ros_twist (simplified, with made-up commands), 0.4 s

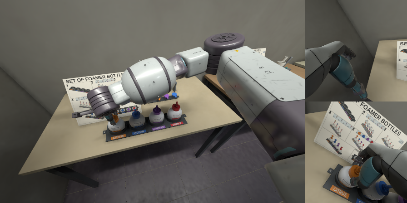R 606 105 121, -1 2 -100, 100 4 -1, 39, tips 21 27 153, 34 86 155, 8 87 154. L 604 460 403, -1 0 -100, -73 -68 1, 119, tips 21 14 152, 30 -130 154, 6 -130 154. Base. Head -14 44. Camera 215 -21 578, 70 -18 -69, -25 -97 0

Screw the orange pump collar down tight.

right_twist: {linear: {x: 0.002, y: -0.002, z: -0.001}, angular: {x: -0.02, y: -0.01, z: -1.27}}
right_gripper: {position: 0.024}
right_thumb: {thumb_x: 0.004, thumb_y: 0.000, thumb_z: 0.000}
right_index: {index_x: 0.000, index_y: 0.000, index_z: 0.000}
right_middle: {middle_x: 0.000, middle_y: 0.000, middle_z: 0.000}
left_twist: {linear: {x: 0.000, y: 0.000, z: 0.000}, angular: {x: 0.00, y: 0.00, z: 0.00}}
left_gripper: {position: 0.119}
left_thumb: {thumb_x: 0.000, thumb_y: 0.000, thumb_z: 0.000}
left_index: {index_x: 0.000, index_y: 0.000, index_z: 0.000}
left_middle: {middle_x: 0.000, middle_y: 0.000, middle_z: 0.000}
cmd_vel: {linear: {x: 0.000, y: 0.000}, angular: {z: 0.000}}
head: {pan: 0.00, tilt: 0.00}
